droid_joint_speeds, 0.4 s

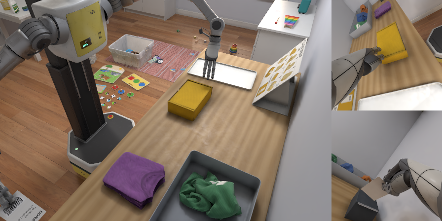R joints -31 56 24 89 -8 17 69, 452 -744 965, 76 -10 -64, 64 -6 77, 0, tips 17 44 133, 25 56 135, 7 54 135, -11 46 60. L joints 88 67 -121 73 -29 47 96, 653 354 893, -6 20 -98, -28 94 21, 39, tips 30 -105 101, 29 -155 105, 5 -165 111, -19 -156 106. Torso joints 703. Base. Camera 1016 -789 1633, -36 64 -68, 87 49 0

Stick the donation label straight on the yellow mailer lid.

[-0.01, -0.15, -0.05, 0.39, -0.11, -0.33, -0.01, 1.00, -0.002, 0.000, 0.000, 0.000, 0.000, 0.000, 0.000, 0.000, 0.000, 0.000, 0.000, 0.000, 0.00, 0.00, 0.00, 0.00, 0.00, 0.00, 0.00, 0.62, 0.000, 0.000, 0.000, 0.000, 0.000, 0.000, 0.000, 0.000, 0.000, 0.000, 0.000, 0.000, 0.000, 0.000, 0.000, 0.000]
